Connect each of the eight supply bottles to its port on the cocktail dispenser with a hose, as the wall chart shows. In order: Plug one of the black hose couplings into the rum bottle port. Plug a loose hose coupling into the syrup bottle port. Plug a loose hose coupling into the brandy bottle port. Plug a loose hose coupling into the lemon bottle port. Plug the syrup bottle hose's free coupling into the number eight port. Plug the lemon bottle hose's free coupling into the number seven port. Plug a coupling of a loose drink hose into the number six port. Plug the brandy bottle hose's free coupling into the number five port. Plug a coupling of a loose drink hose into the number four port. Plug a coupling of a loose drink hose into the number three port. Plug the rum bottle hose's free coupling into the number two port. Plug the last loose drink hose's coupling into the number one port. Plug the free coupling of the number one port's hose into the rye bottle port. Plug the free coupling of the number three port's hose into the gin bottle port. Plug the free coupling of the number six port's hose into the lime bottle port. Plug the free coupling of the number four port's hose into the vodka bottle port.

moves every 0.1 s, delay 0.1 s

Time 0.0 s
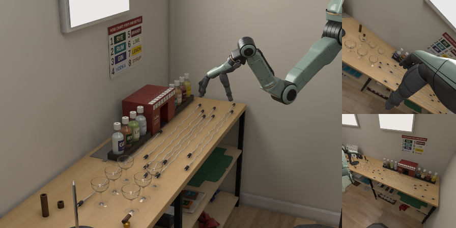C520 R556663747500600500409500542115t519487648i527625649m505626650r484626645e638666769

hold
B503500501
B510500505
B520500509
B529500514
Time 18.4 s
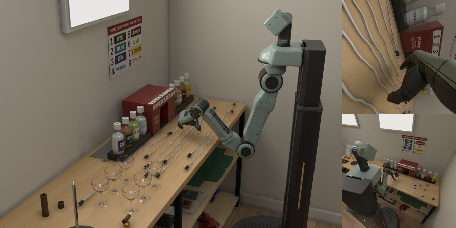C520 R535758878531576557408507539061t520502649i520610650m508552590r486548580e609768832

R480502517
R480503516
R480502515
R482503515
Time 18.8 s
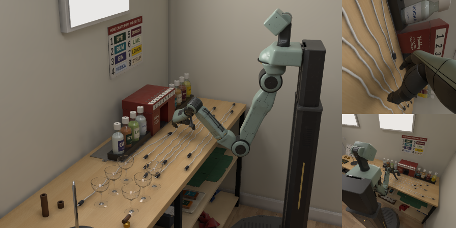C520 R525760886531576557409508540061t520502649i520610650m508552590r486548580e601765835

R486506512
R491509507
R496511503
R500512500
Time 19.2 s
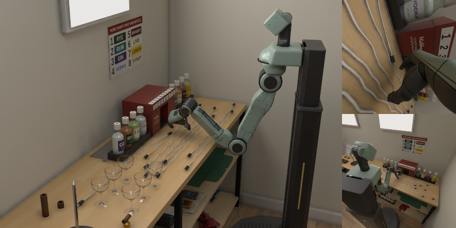C520 R521763890531576557409508540061t520502649i520610650m508552590r486548580e599765836

R504511497
R507508494500500501500
R511505491
R515502488
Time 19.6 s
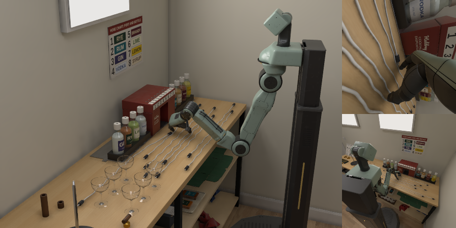C520 R523767888530576557408507540061t520502649i520610650m508552590r486548580e603766835

R517500487
R517500487
R517500487
R516499487
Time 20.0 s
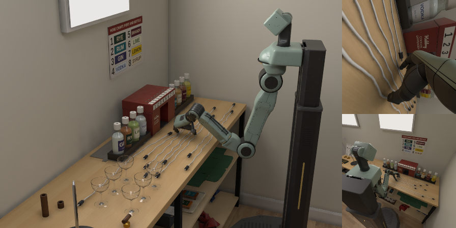C520 R530767883530577557408506540061t520502649i520611650m508552590r486548580e610768833

R512494490
R507489495
R502484498
R499482501
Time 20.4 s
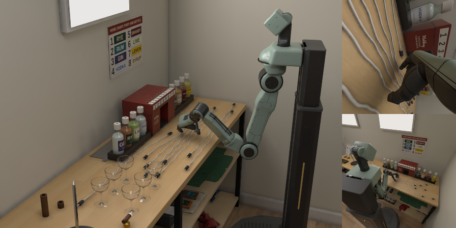C520 R535764879530577557408506539061t520502649i520610650m508552590r486548580e613769831

R499489501
hold
hold
R490499502499502501500t500503500i500499500
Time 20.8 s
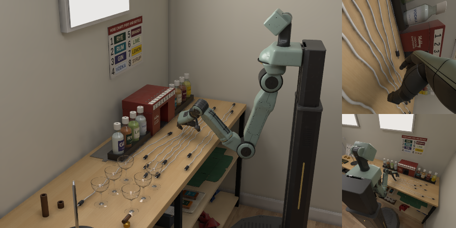C520 R534760879530577557408507540061t520502649i520610650m508552590r486548580e609768832

R480499504497504503500t500506500i500495500
R476500505496505504500t500509500i500492500
R476500505495505504500t500509495i500490495
R476498505496505505500t500511488i500489489
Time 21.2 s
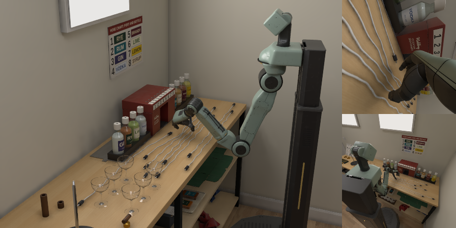C520 R525760881530581550411505546047t520511648i520602649m508552590r486548580e600765834

R477497505496505505500t501510484i501490484
R477497505496504504500t501507487i502491485
R477496505496504504500t501506491i502491491
R477496505497505504500t501508496i502491497
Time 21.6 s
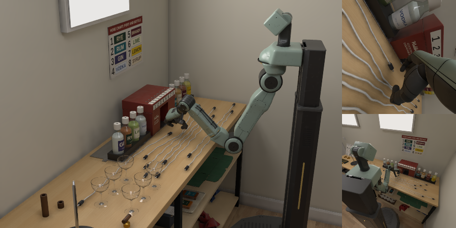C520 R514758883529586543415503552029t521522631i522588631m508552590r486548580e591761836

R478498505497505505500t501510498i501495500
R482505504497504505500t501509499i501495500
R488510503497504504500i500496500
R494508502t500500499i500496500
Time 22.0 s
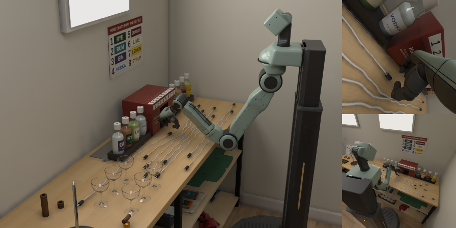C520 R507760885527589537419501558015t523533629i523581631m508552590r486548580e586758838

R498503501499501501500t500499500
Rt499501500
Rt500500499i500498499m500500499
R501502499t500501500i500500499
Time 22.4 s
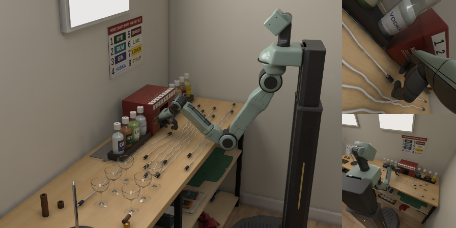C520 R506761885526590535419500559014t522533629i523579631m508552590r486548580e586758838

R503510498500499501500t500501500i500501500
R504519498500499502500i500501501
R501521499m500500501
R498518501
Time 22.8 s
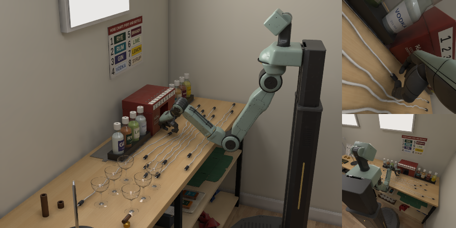C520 R507767884525590536419499558013t522534628i523579631m508552589r486548580e590760837

R497514501
R498510501
R500505501500500499500
hold
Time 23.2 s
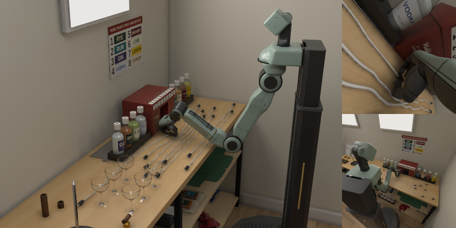C520 R506772885525590536419499558012t522534628i523579630m508552590r486548580e592761837

hold
R501502500500500500500t500501500i500498500
Rt500504500i500495500
hold
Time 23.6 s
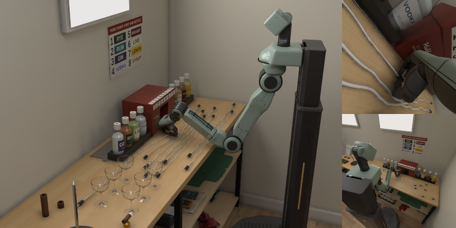C520 R506772885525590536419499558012t522534628i523578630m508552590r486548580e592761837

Rt500504500i501496500
Ri500496500
Ri500496501
Rt500502500i500496501
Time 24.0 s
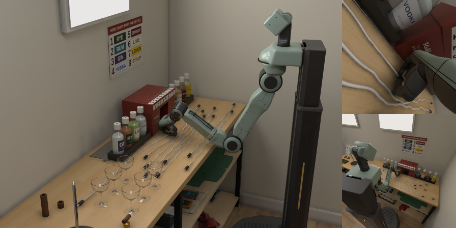C520 R506772885525590536419499558005t522539629i524573630m508552590r486548580e592762837

Rt500498500i500501500
Rt500502498i500497498m500500498r500500498
Rt501507496i502493496m500499496r500500496
Rt501510495i502490495
Rt501509496i501491496m500500496r500500496
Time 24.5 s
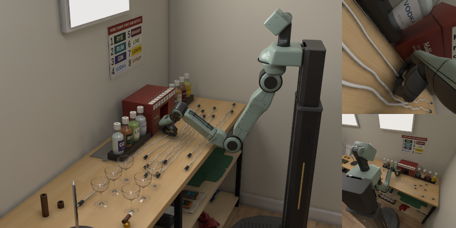C520 R506772885525590536419499558002t522540627i525571629m508552587r486548577e592762837

Rt501510497i501490497m500500496r500500497
R500501500t501508497i501492497m500500496r500500497
Rt502510496i502491496m500500496r500501497
R500501500500500500500m500500496r500501497
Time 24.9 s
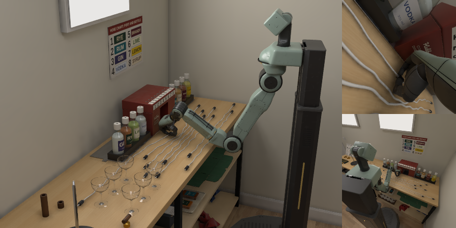C520 R506772885525590536419499558002t522540628i524570629m508552582r486548573e592762837

R502495501498501504500m500500496r500501497
R504488504496503510500t501510496m500500497r500501497
R508481509494504514500t501506498i501494498m500501497r500501497
R512477512493504515500t501503499i500497499r500501498
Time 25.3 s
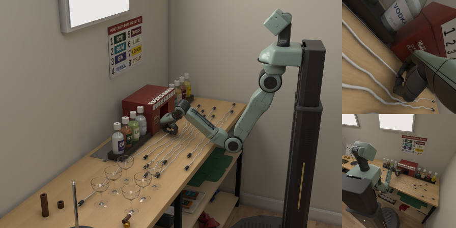C520 R507769886517593531421494561001t522541628i525570630m508552578r486550569e594762838

R514476516493505516500m500502498r500502498
R514476519493505516500t501504498i500496498r500501499
R513475522493505516500t500503498i500497498
R513475525493505516500i500496498
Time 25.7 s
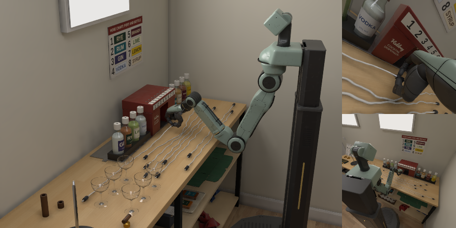C520 R512757894492598519430481568003t523540628i524570630m508554575r486552567e600764843

R512475526493505516500t500503499i501497498
R511475527493505515500t500505499i501495498
R510475528493505515500
R509474530494505516500
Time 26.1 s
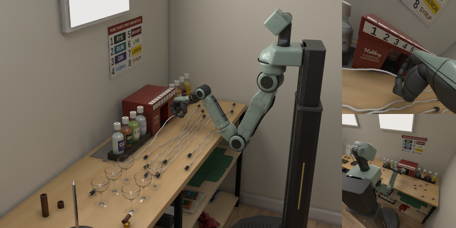C520 R516746905470595510441473576002t523541628i525570630m508554575r486552567e603764849

R507475530493505516500
R506475529493505516500
R505475529493505516500
R505476530493505516500
